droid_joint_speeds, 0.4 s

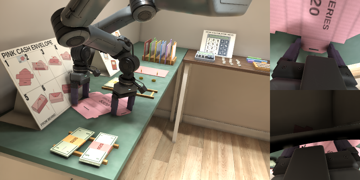R joints 55 -17 -64 7 -60 -31 74, 505 31 18, -8 7 -99, 39 -92 -10, 93. L joints 48 4 -99 81 -69 -44 154, 306 -35 15, 8 2 -100, -15 -99 -3, 79. Torso joints 627. Base. Camera -310 694 489, 56 -74 -37, -77 -63 9

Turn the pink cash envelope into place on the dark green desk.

[0.02, -0.05, 0.22, -0.15, -0.05, -0.14, -0.22, 0.00, 0.09, 0.04, -0.01, -0.03, 0.06, -0.10, -0.11, 0.26, 0.000, -0.001, 0.000, 0.000]
